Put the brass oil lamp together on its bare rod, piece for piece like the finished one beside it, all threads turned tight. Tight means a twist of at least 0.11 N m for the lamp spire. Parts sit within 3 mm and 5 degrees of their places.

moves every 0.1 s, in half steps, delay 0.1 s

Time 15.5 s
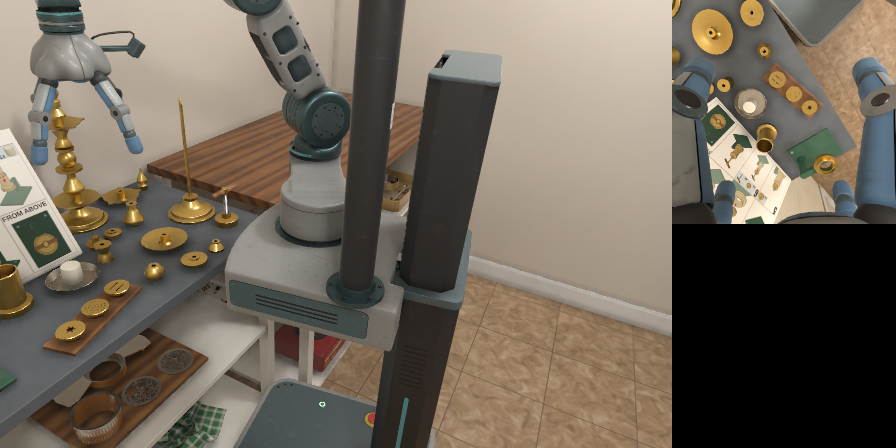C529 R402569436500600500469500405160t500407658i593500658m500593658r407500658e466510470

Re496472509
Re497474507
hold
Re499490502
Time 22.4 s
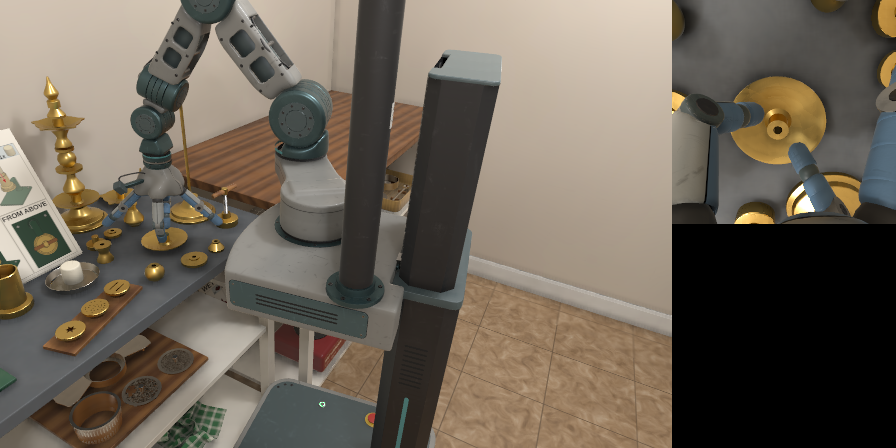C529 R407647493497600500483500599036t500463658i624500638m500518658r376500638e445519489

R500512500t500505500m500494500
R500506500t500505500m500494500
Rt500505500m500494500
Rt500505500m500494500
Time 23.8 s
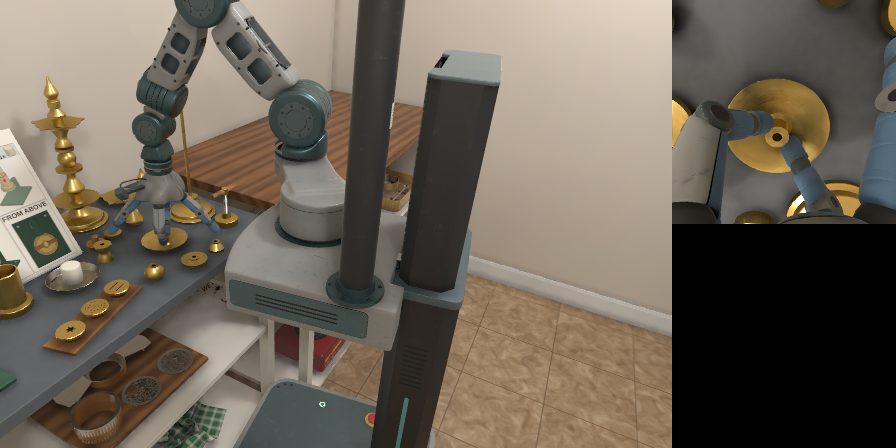C529 R407648493496600500483500599015t500473657i614500646m500507657r386500646e444520489

R500496500i493500505r507500505
R500484500i493500504r507500504
R500468500i493500504r507500504
R502448501
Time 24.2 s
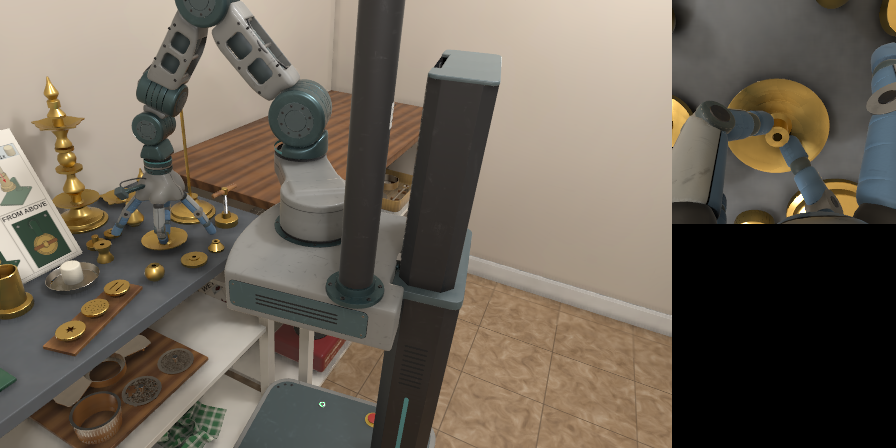C529 R407646493496600500483500599015t500473657i605500652m500507657r395500652e446518488

R504430502i494500503r506500503
R508412507
R515400510
R524396516
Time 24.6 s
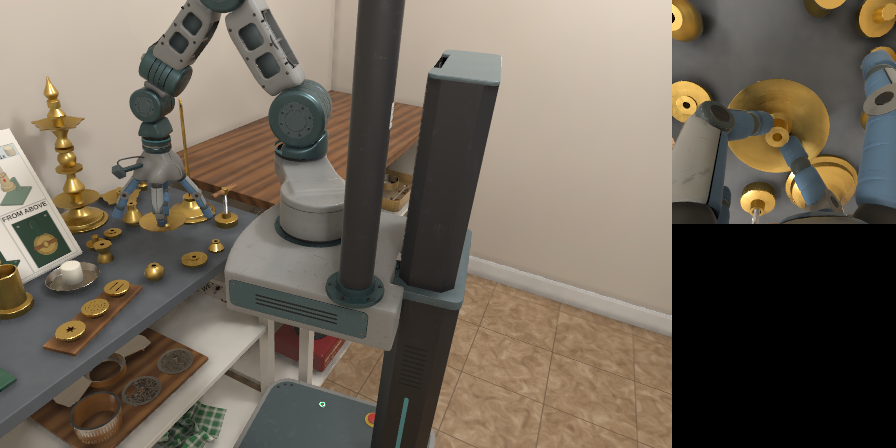C529 R408631494496600500483500598015t500473657i599500655m500507657r401500655e460509487

R530396521
R537398526499498497500
R543402528499496497500
R547406532498496499500
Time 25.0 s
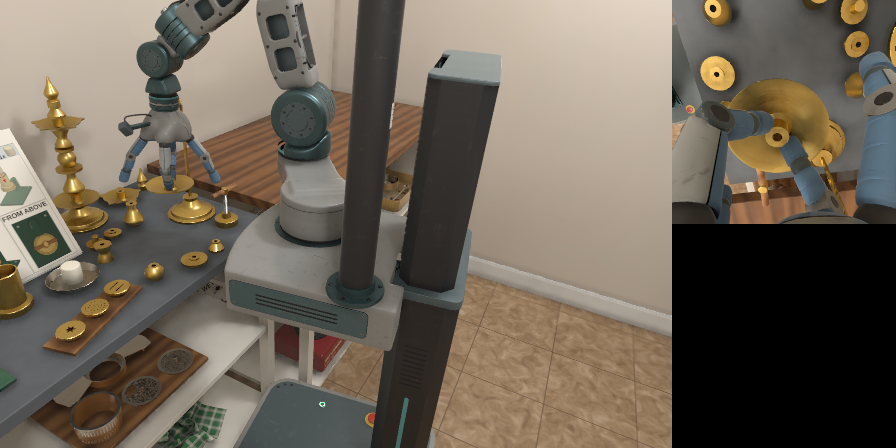C529 R415609499496600499482500598015t500473657i599500655m500507657r401500655e479504486

R551410538500496500500
R554414543501496498500e572498497
R552416547501496498500
R549418554
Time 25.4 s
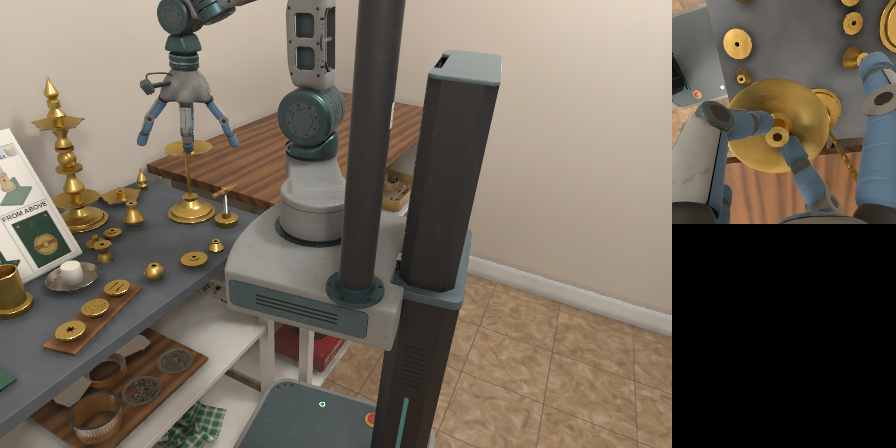C529 R426590507496600499479500598015t500473657i599500655m500507657r401500655e495503485

R542420562500496500500
R530428575
R517436585
R495450593499498497500
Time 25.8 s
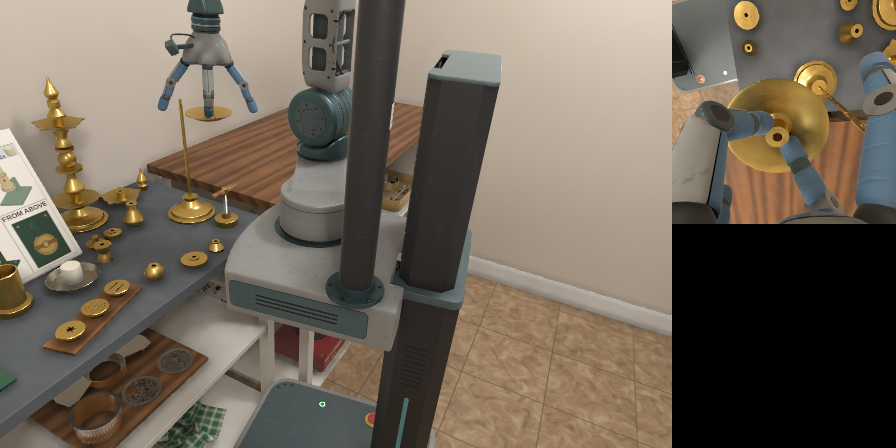C529 R435574521496600499476500597015t500473657i599500655m500507657r401500655e498503485

R475462593
R458478589
R450488577
R454496550
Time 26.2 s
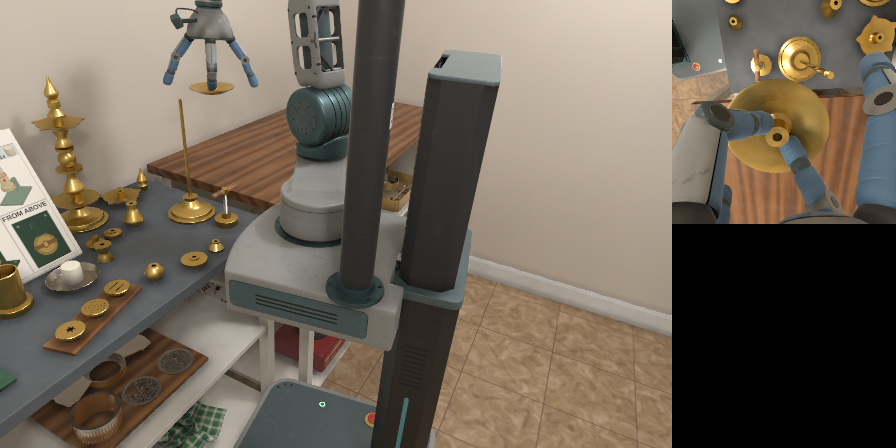C529 R429568540497600498475501597015t500473657i599500655m500507657r401500655e484505497

R464500524
R477498504
R486498497
R493498497
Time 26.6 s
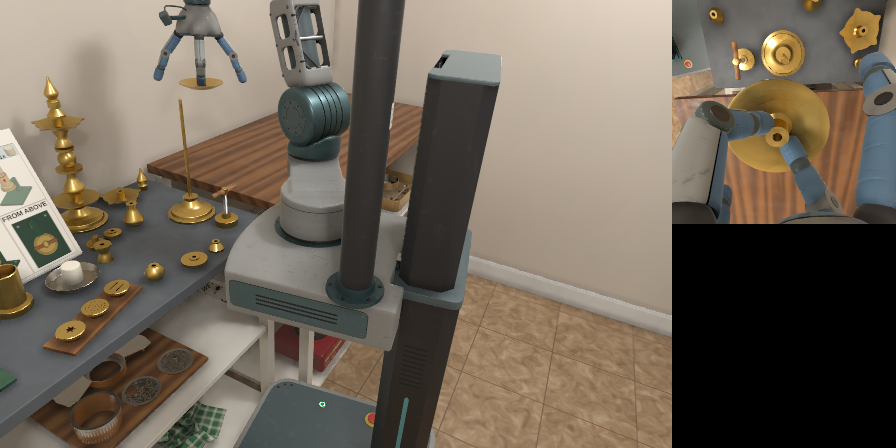C529 R422568545497600499475501597015t500473657i599500655m500507657r401500655e478507500

hold
hold
hold
R493500491
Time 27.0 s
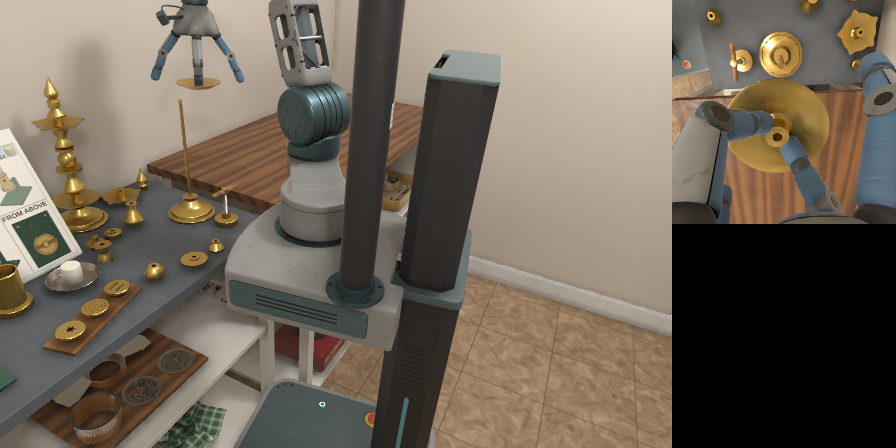C529 R421568545497600499475500597015t500473657i599500655m500507657r401500655e478507500

R489500480
R480500470
R476502464
R473504461
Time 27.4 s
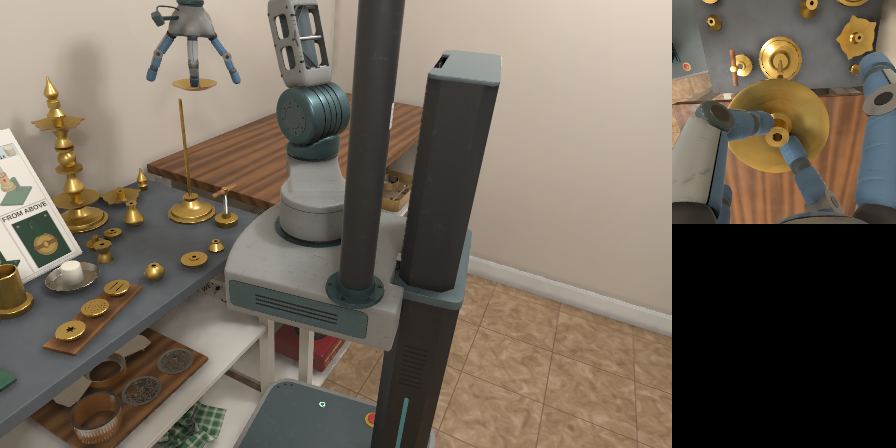C529 R418568540497600499475500597015t500473657i599500655m500507657r401500655e477506497

R475504462
R479504468e499500493
R485504479
R493508491
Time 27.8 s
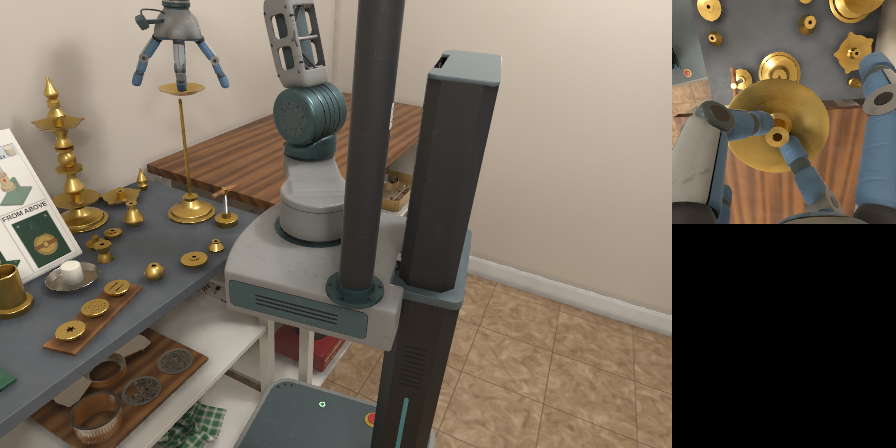C529 R413569533497600499475500597015t500473657i599500655m500507657r401500655e476506496

R498510495
R501512498
R502512501
hold
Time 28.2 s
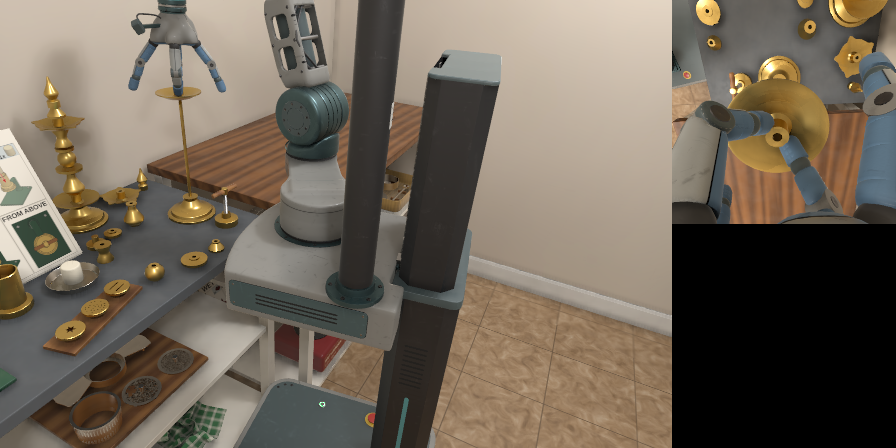C529 R413572532497600499475500597015t500473657i599500655m500507657r401500655e476506495

hold
hold
hold
hold
